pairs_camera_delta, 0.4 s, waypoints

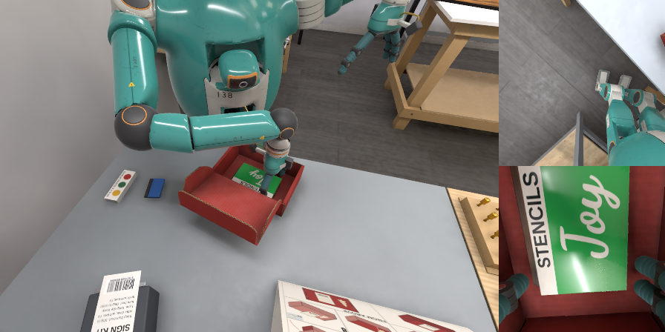R 68 52 700, -2 63 78, 48 -67 56, 94, tips 0 -56 145, 12 55 147, -12 55 147. L 322 -278 627, -2 62 78, -89 34 -30, 126, tips 0 88 137, 12 -88 138, -12 -87 138. Base. Camera 607, 2 -63 -78

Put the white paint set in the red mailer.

R: position x=-13 y=-48 z=-58 rotation rx=+0.0 ry=+0.1 rz=+0.1 grip=-22 thumb thumb_x=+0 thumb_y=+12 thumb_z=+0 index index_x=+0 index_y=-11 index_z=+0 middle middle_x=+0 middle_y=-12 middle_z=+0 | L: thumb thumb_x=+0 thumb_y=+0 thumb_z=+0 index index_x=+0 index_y=-1 index_z=+0 middle middle_x=+0 middle_y=+0 middle_z=+0 | base forward=+0 left=+0 turn_left=+0.0
